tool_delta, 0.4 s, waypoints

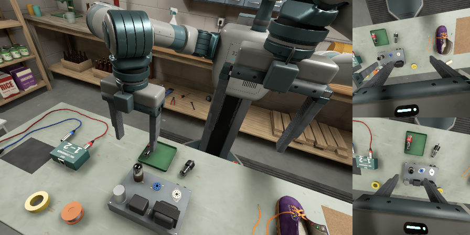R -72 340 315, 0 100 0, 94 0 -35, 88. L 167 231 254, 0 100 0, 93 0 -35, 128. Camera 575, 6 63 78, 99 -10 0

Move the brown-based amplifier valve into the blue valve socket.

R499499666500500500462 L500500500
